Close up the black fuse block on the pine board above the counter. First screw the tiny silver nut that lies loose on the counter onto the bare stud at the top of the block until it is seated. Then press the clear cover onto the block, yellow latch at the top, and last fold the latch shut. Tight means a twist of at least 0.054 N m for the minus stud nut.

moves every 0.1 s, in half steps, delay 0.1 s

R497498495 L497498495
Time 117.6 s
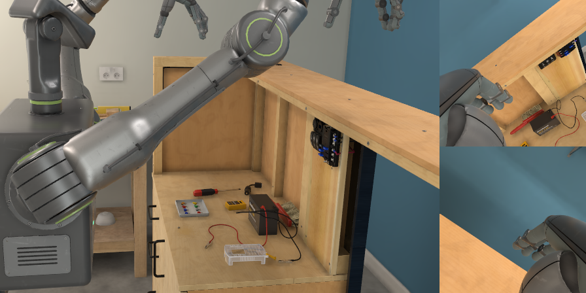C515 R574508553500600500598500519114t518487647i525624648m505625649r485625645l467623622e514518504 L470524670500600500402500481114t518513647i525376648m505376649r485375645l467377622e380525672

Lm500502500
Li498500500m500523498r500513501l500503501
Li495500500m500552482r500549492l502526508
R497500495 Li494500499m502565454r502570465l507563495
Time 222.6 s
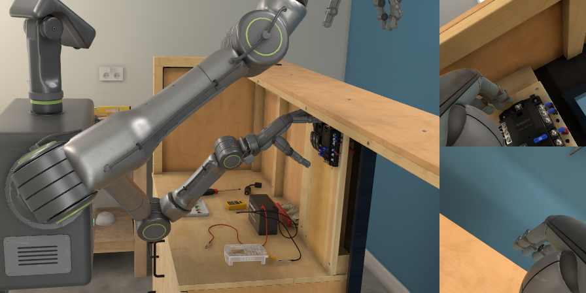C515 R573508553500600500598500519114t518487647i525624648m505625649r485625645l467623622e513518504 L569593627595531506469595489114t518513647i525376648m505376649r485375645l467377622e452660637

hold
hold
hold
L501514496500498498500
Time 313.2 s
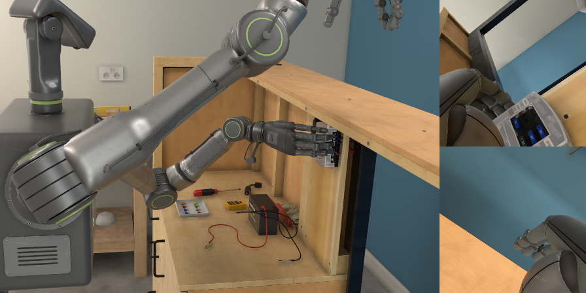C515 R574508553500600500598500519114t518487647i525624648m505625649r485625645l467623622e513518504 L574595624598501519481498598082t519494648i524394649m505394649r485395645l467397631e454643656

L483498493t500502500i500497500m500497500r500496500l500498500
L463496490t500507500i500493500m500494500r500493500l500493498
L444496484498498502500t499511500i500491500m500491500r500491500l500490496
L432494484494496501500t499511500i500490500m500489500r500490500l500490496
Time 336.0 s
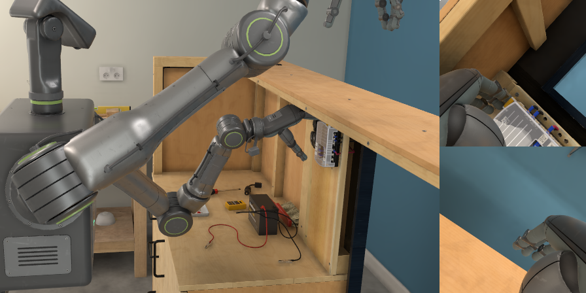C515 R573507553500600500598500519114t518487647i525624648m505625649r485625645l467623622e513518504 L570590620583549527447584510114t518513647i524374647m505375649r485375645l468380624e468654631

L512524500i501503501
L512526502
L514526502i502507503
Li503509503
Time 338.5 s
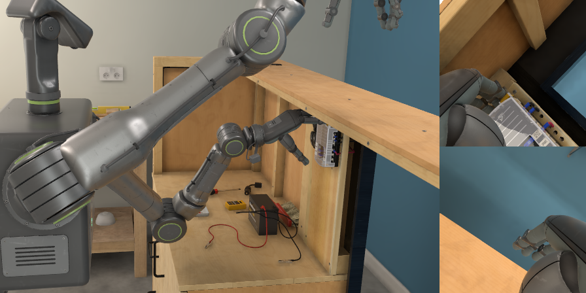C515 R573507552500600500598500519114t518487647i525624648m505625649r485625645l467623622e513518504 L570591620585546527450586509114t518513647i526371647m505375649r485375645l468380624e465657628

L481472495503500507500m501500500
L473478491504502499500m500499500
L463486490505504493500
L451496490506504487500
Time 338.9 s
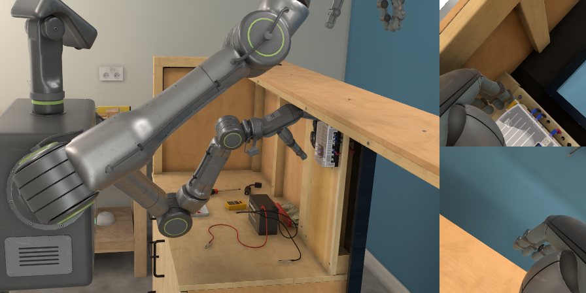C515 R574508552500600500598500519114t518487647i525624648m505625649r485625645l467623622e513518504 L568587620585546527450586510114t518513647i531385651m505376649r485375645l468380624e467654631

R492498497 L443504490505504485500i498507501
L433514489505504483500i497505501
L423520487505506483500i496493499
L416524484503504484500i496487497
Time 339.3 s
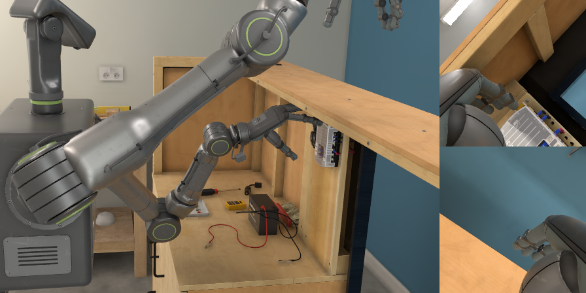C515 R574508553500600500598500519114t518487647i525624648m505625649r485625645l467623622e513518504 L558589619589538526458590513112t518513647i528389652m505375649r485375645l468380624e456661632

L414524481502504486500i497487497
L422520483502504488500
R497500495 L434518485i500494498
R496500497 L455512490
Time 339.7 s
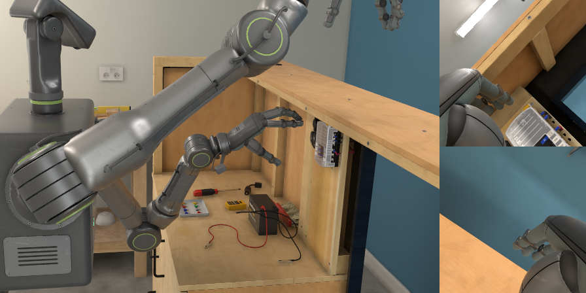C515 R574507552500600500598500519114t518487647i525624648m505625649r485625645l467623622e513518504 L545592616592531525465592515114t518513647i525379649m505375649r485375645l468380624e443668631

L475506494500500498500
hold
hold
hold
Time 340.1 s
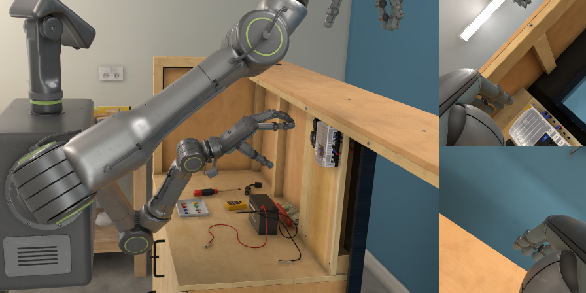C515 R574508553500600500598500519114t518487647i525624648m505625649r485625645l467623622e513518504 L543593616592530525466593515114t518513647i525379650m505375649r485375645l468380624e440669631

hold
hold
hold
hold
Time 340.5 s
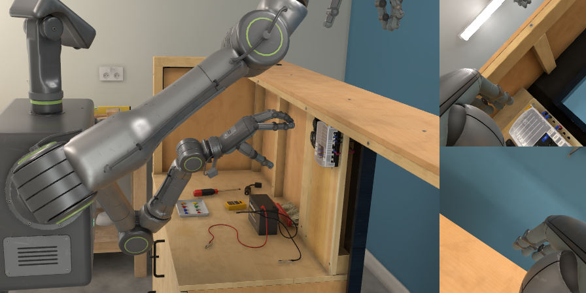C515 R574508553500600500598500519114t518487647i525624648m505625649r485625645l467623622e513518504 L543593616592530525466593515114t518513647i525379650m505375649r485375645l468380624e440669631

hold
hold
hold
hold
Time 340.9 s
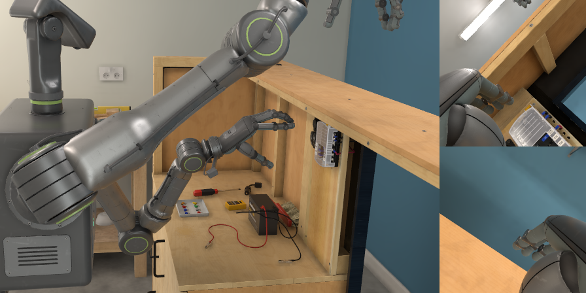C515 R574508553500600500598500519114t518487647i525624648m505625649r485625645l467623622e513518504 L543593616592530525466593515114t518513647i525379650m505375649r485375645l468380624e440669631

done
